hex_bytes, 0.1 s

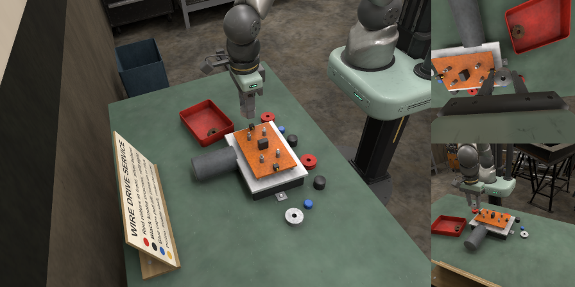R 18 532 636, 0 100 0, -27 0 96, 39. Camera 648, -8 71 70, 99 12 0

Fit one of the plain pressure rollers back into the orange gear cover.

83F7317DB7FD7FC817BBF
